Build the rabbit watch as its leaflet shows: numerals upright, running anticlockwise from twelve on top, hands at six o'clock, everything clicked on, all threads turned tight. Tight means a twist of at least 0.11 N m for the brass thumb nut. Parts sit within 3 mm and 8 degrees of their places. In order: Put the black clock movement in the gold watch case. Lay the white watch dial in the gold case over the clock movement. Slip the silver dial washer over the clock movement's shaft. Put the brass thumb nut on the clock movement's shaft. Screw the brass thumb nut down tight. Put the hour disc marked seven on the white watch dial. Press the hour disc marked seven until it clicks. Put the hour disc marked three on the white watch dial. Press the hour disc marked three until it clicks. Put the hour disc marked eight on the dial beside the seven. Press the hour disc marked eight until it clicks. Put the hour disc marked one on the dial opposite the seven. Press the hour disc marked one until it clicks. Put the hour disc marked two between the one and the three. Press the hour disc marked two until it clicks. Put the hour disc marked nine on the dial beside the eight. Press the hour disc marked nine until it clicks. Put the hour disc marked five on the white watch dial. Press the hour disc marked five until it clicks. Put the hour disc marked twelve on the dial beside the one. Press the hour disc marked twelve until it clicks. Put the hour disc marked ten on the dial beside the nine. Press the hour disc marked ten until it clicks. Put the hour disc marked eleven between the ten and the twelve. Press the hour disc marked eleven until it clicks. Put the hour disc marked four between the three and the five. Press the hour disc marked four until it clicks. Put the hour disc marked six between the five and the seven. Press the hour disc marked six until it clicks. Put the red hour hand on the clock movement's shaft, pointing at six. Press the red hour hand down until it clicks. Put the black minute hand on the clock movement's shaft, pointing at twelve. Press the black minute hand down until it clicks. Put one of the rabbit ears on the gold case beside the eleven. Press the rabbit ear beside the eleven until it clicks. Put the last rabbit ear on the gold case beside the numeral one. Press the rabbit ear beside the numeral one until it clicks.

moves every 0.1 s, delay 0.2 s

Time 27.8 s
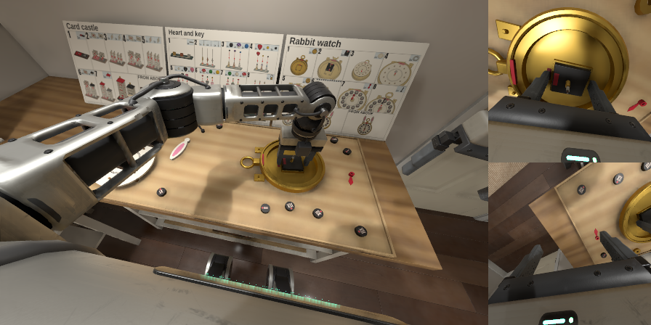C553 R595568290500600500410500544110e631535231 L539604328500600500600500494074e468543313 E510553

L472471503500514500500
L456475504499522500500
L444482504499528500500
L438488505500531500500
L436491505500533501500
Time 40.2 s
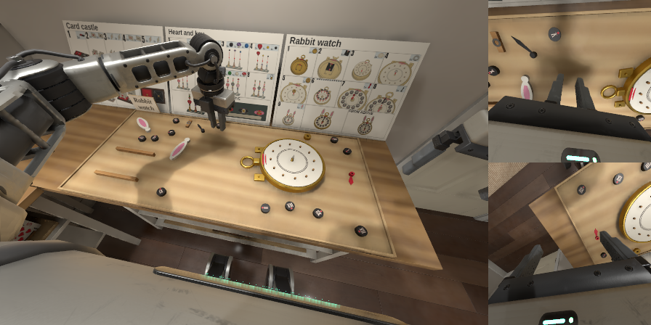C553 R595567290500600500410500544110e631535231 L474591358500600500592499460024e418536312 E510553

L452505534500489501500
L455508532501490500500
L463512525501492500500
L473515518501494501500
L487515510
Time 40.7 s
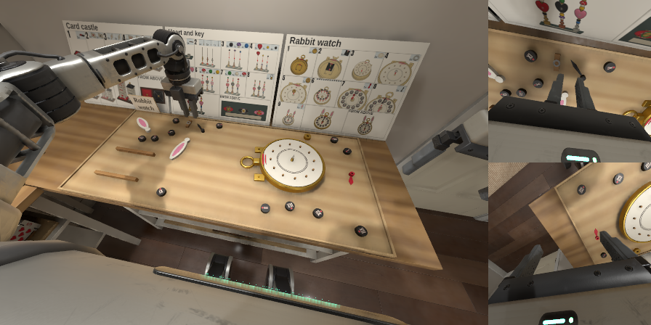C553 R595567290500600500410500544110e631535231 L448595375501600500598499478024e416537311 E510553

L497511504500499500500
L500507500
hold
L500501500
hold
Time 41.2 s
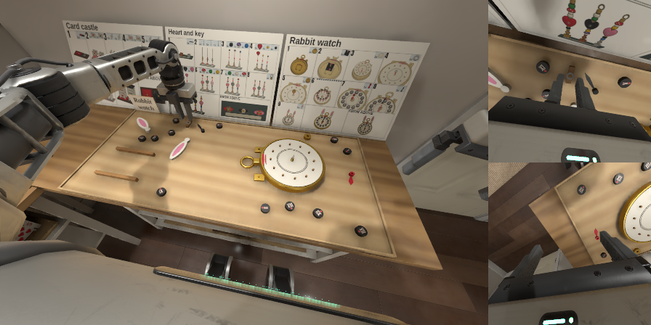C553 R595567290500600500410500544110e631535231 L445600378500600500598500481024e418539311 E510553

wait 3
L502505500
L502510499
L501512499
L500511500
L500508500
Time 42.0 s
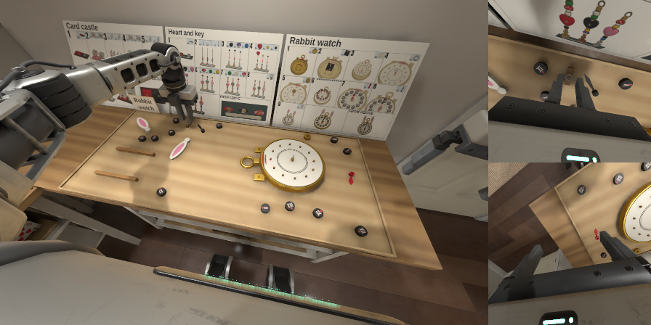C553 R595567290500600500410500544110e631535231 L445603378500600500598500481024e419540311 E510553

hold
hold
hold
L500500500500500500476
hold
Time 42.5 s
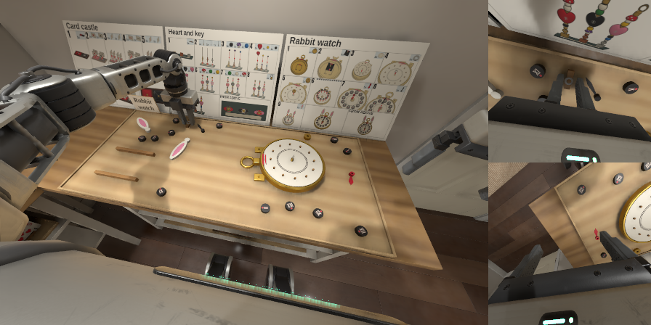C553 R595567290500600500410500544110e630535231 L445606378500600500598500481024e419541311 E510553

hold
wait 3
L500495500
L501489499
L510480495
L522474488
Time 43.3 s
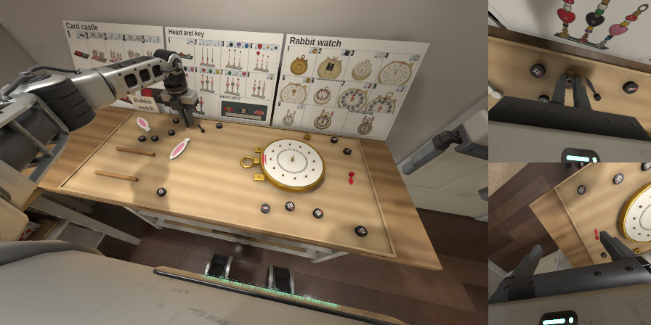C553 R595567290500600500410500544110e631535231 L445605378500600500598500481015e419541311 E510553

L536474481
L546480475
L551486472
L552489472e514494506
L552492472
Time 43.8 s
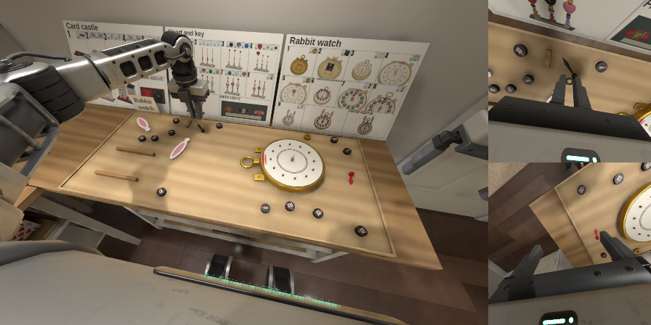C553 R595567290500600500410500544110e631535231 L463592368500600500598500481015e419536312 E510553

L553493472
L552495471
L552496471
L552497472500500500500
L553498472
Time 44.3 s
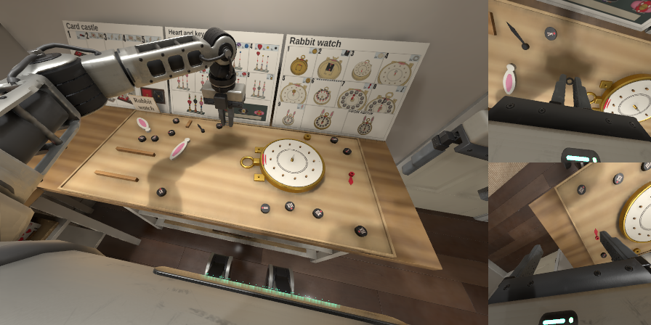C553 R595568290500600500410500544110e631535231 L489589354500600500598500481015e429535315 E510553

L553500472
L552501472
L551502472
L549503473
L541506477
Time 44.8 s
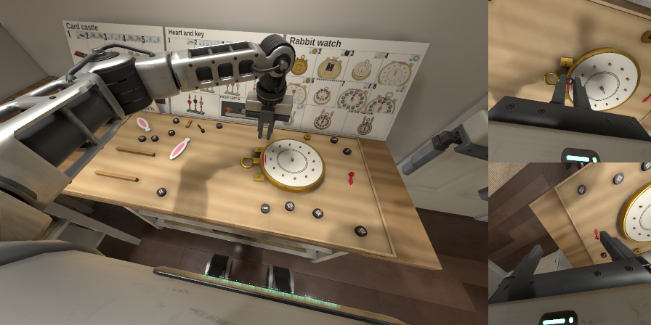C553 R595568290500600500410500544110e631535231 L519588339500600500598500481014e450535318 E510553

L531509483
L517510491
L505509498
L500506501
L499504500
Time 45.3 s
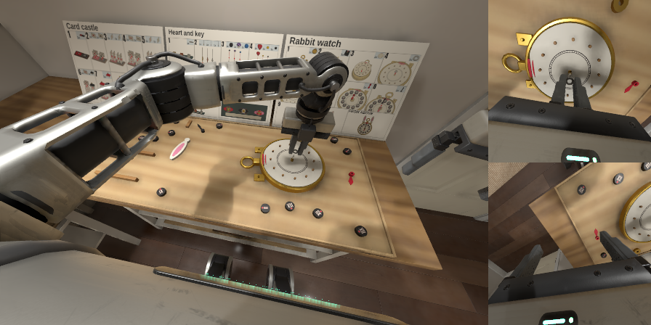C553 R595568290500600500410500544110e630535231 L538592328500600500598500481015e468538314 E510553

hold
hold
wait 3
L500501500
L500503500
L500508500
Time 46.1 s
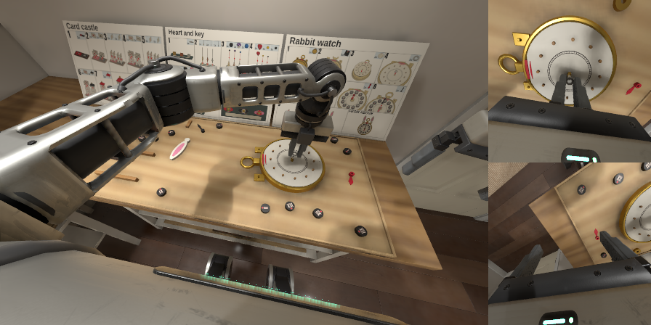C553 R595568290500600500410500544110e631535231 L538594328500600500598500481015e467538314 E510553

L500511500
L500510500
L500508501
L500506500
L500505500
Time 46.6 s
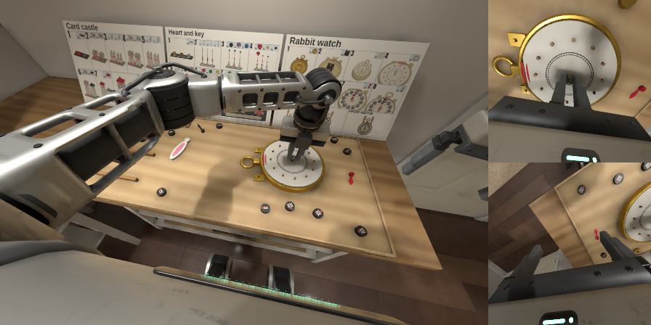C553 R595568290500600500410500544110e631535231 L538598328500600500598500481015e467541314 E510553

L500505500
L500505500
L500503500
L500501500
hold
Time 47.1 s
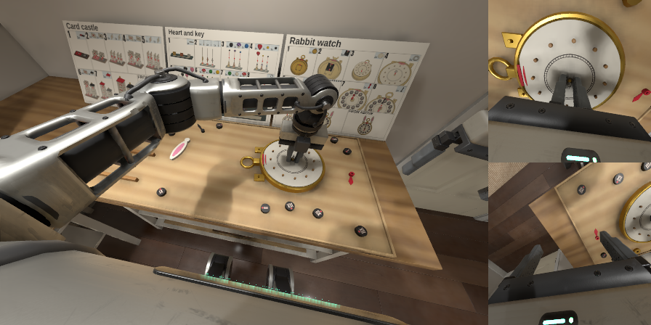C553 R595568290500600500410500544110e631535231 L538601328500600500598500481015e468542314 E510553

hold
L500500500500500500511
hold
hold
hold
hold
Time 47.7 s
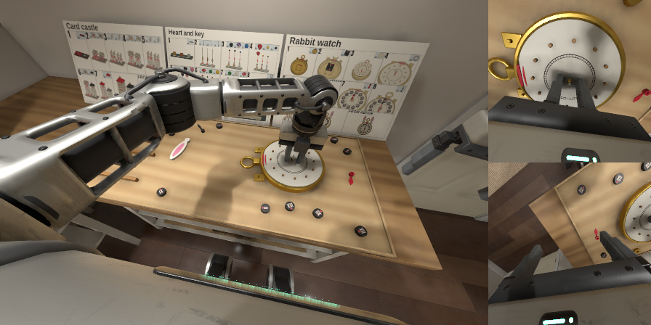C553 R595568290500600500410500544110e631535231 L538601328500600500598500481026e468542314 E510553

hold
R496502507500500500460 L500484500
R492504516500500500460 L497469501500499500500
R486506529500499500460e493510535 L481472505500493500500
R480509540500499500465e490504544 L464483508500486500500
R475511547e487497547 L450491511499481500500
R475512550e482495549 L442494513499478500500
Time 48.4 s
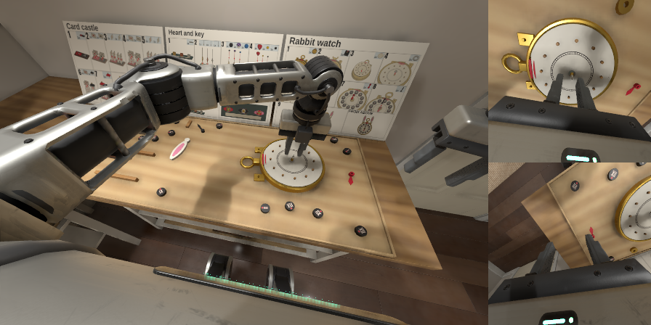C553 R591569297499600500410500543059e628539240 L535592329500600500599500486026e463537316 E510553

R474514551e479494547 L439497514500477500500
R474516551501499500500e475497545 L439499513500477501500
R475516551 L439499513499477501500
R475518550501499500500 L439499514499477500500
R474520550 L438500514500477500500
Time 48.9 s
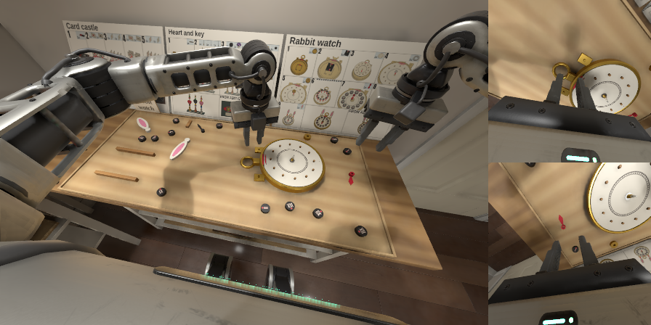C553 R577576324500600499409500542035e618537266 L504588336500600500596500526026e434537316 E510553

R475522549501499500500 L438501513500477501500
R477525546 L439501513499477501500
R479529542 L440501514499477500500
R484531531 L439501514500477500500
R491529519 L439501514500477501500
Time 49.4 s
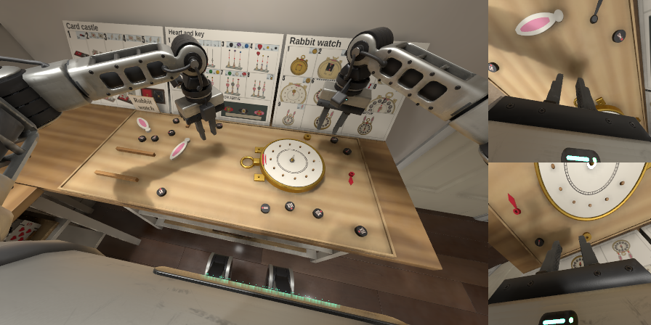C553 R563588350500600499409501541035e596540287 L470588343500600500576500565026e408536306 E510553

R497523508 L439501514500477501500
R499516502 L439502513500477500500
R499508501 L439502513500477500500
L441502513500477501500
R500501500 L447502512500480501500
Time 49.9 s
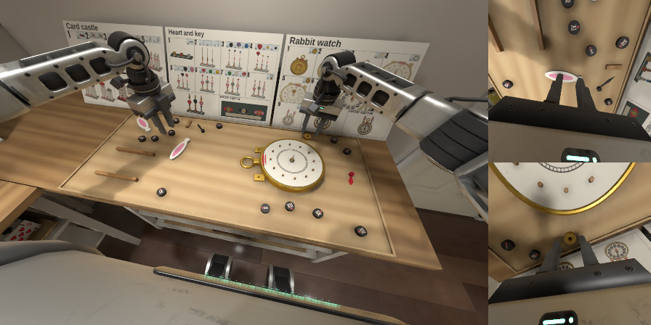C553 R559601360500600500409500541035e584544292 L436589350501600500540500592026e392535293 E510553

L456501510500483500500e494495493
L468501507501488500500
L479500505501492501500
L490501502
hold
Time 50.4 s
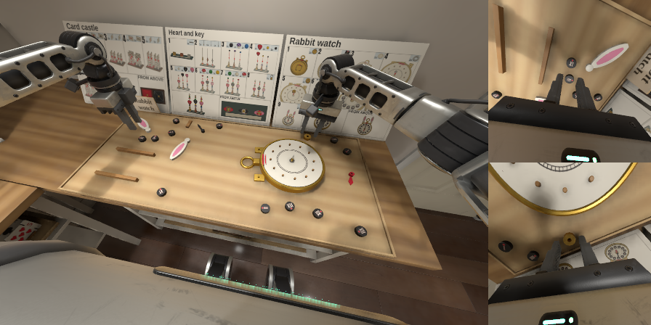C553 R558602360500600500409500541035e584544292 L409590356501600500506500600026e387534287 E510553

hold
hold
R501504500500499500500
R501508500500498500500
R501511500
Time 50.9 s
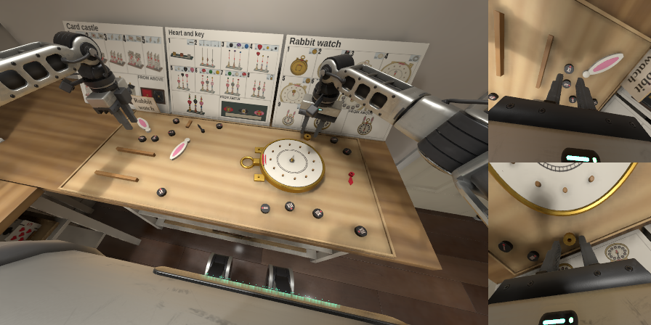C553 R558602360500600500409500541035e584544292 L406590356500600500503500600026e387534287 E510553

R500512500
R500508500
hold
hold
R500500500500500500465
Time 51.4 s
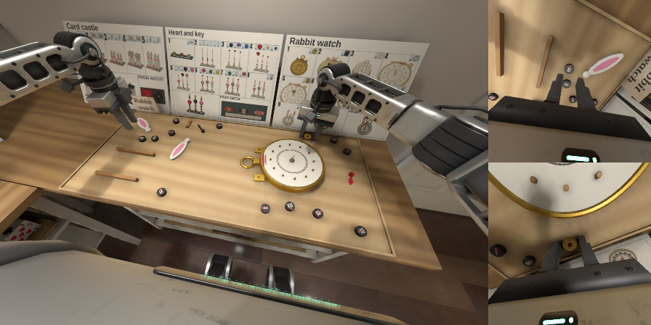C553 R559607360500600500408500539035e583546292 L407590356500600500503500600026e387534287 E510553

hold
hold
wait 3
R500495500
R499488499500499500500
R496475494500495500500
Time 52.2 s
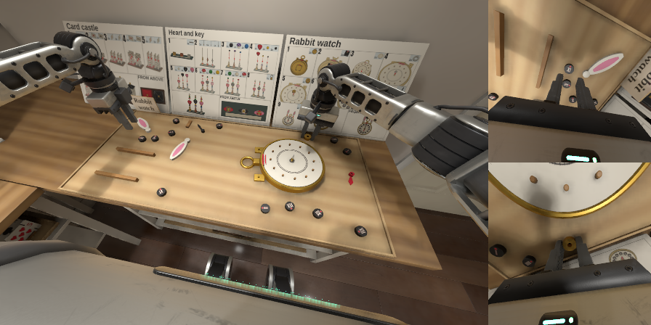C553 R559607360500600500408500539024e583546292 L407590356500600500503500600026e387534287 E510553

R490466485500489500500
R481466472500478500500
R472473460499469500500
R468482453499465500500
R469491453499464500500
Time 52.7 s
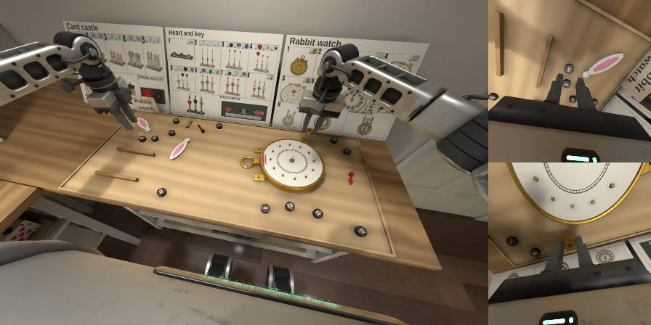C553 R554594353500600501402500521024e590542290 L407590356500600500503500600026e387534287 E510553

R473499459499468500500
R478505468499476500500
R488509482499487501500
R496510495
R499507500499499500500
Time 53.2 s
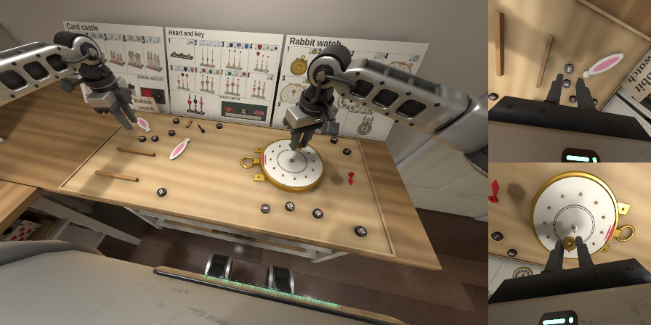C553 R539589330501600501407501463024e596542287 L407590356500600500503500600026e387534287 E510553

R499504500
hold
hold
hold
hold
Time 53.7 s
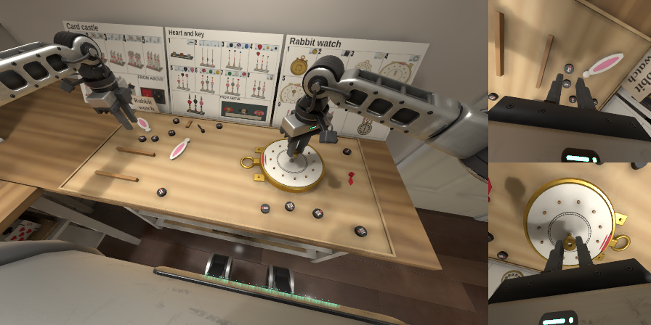C553 R538593329500600500409500459024e596543286 L407590356500600500503500600026e387534287 E510553

hold
R501502500
R501505500
R500509499
R500511499
R500510500
R500508501
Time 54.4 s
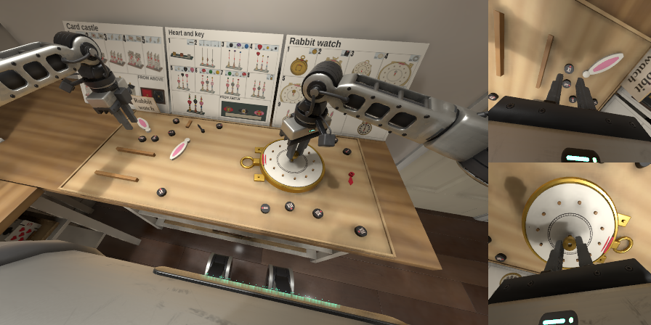C553 R538596329500600500409500459024e596545286 L407590356500600500503500600026e387534287 E510553

R500506500
R500506500
R500507500
R500509500500500500500
hold
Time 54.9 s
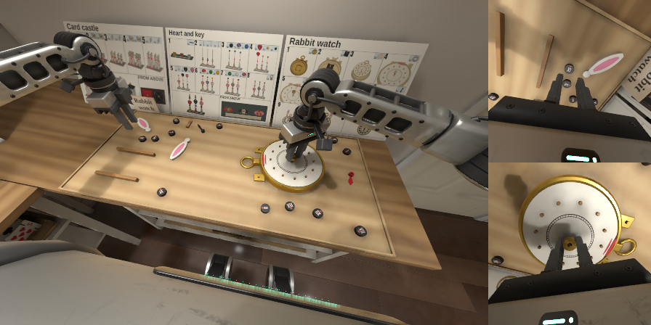C553 R538598329500600500409500459024e596546286 L407590356500600500503500600026e387534287 E510553

hold
R501501500
R500489500
R500484500
R500484500
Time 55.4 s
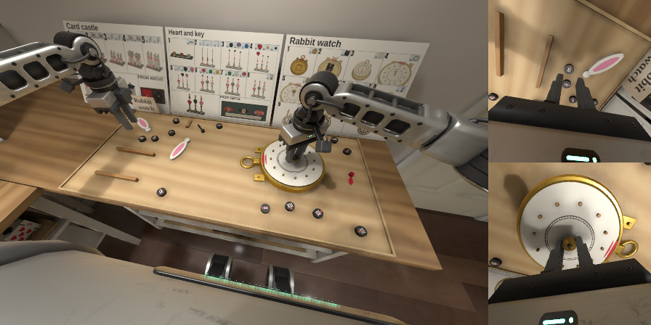C553 R538598329500600500409500459024e596546286 L407590356500600500503500600026e387534287 E510553

R500489501
R499495500
R499498500
hold
hold
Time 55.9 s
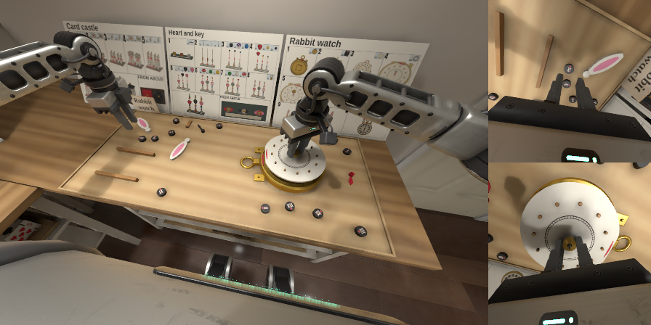C553 R538593329500600500409500459024e596543286 L407590356500600500503500600026e387534287 E510553

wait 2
R500503499
R500506499e500507498
R500508499
R500507500
R500505500
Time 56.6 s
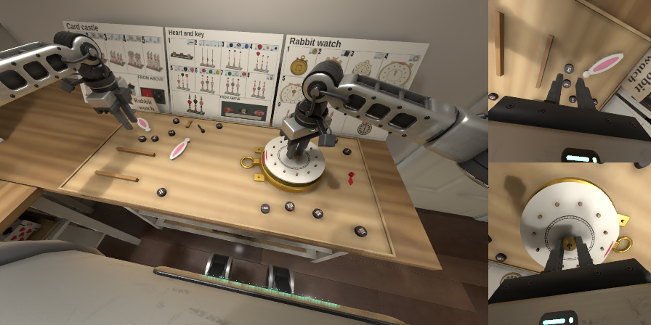C553 R538595328500600500409500459024e596546286 L407590356500600500503500600026e387534287 E510553

R500503500
hold
R500500500
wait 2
R500502500
R500504500
